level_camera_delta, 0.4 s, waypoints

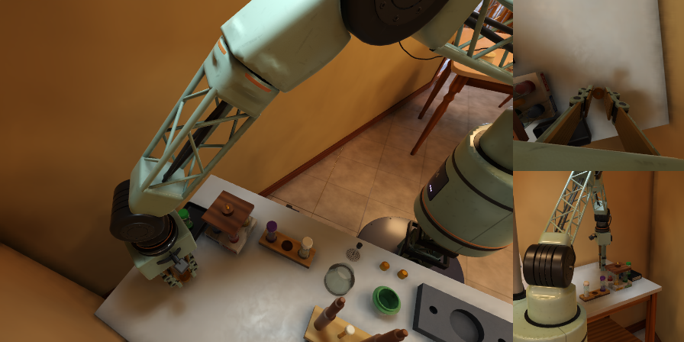R -217 719 234, 0 100 0, -78 -1 -62, 28. Camera 771, -2 76 64, 100 2 0

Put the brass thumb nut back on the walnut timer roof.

R513402516500450500472
